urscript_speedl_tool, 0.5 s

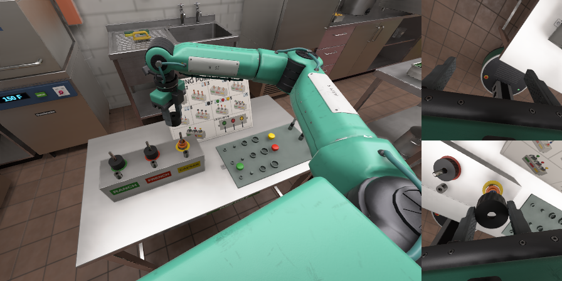R -129 388 452, -1 100 1, 49 0 87, 48. L -528 372 93, 0 100 0, 74 0 67, 110. Base. Head -27 48. Camera 647, 0 75 66, 100 0 0

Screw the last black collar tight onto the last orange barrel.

speedl(in_tool([-0.034, 0.001, 0.123, 0.03, -0.03, 0.00]), a=5) # right
rq_move(164) # right
speedl(in_tool([0.000, 0.000, 0.000, 0.00, 0.00, 0.00]), a=5) # left
rq_move(0) # left
set_base([0.000, 0.000, 0.000])
set_head([0.00, 0.00])
